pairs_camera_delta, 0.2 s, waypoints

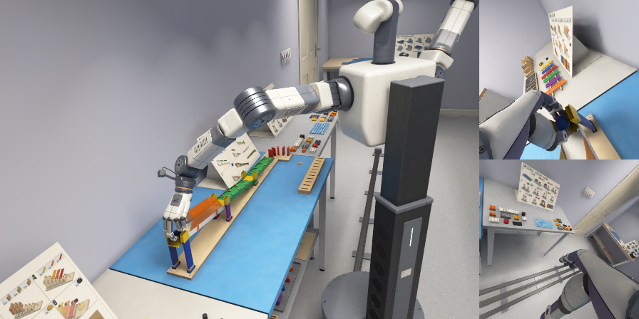R 853 -334 1752, 9 90 42, -33 -37 87, 96, tips 15 -12 123, 21 106 124, 4 106 125, -13 107 122, -28 104 102. L -208 244 1147, 9 90 42, 40 -42 82, 25, tips 15 -26 124, 24 -66 125, 6 -66 125, -10 -43 56, -22 -41 51. Base. Camera 842, -9 -90 -42

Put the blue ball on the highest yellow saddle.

R: position x=-1 y=+0 z=+0 | L: position x=+0 y=+3 z=-2 rotation rx=+0.0 ry=+0.1 rz=-0.1 grip=-15 thumb thumb_x=+2 thumb_y=-14 thumb_z=-4 index index_x=-1 index_y=+7 index_z=-2 middle middle_x=+0 middle_y=+6 middle_z=-2 ring ring_x=+0 ring_y=+1 ring_z=+0 little little_x=+0 little_y=+0 little_z=+0 | base forward=+0 left=+0 turn_left=+0.0
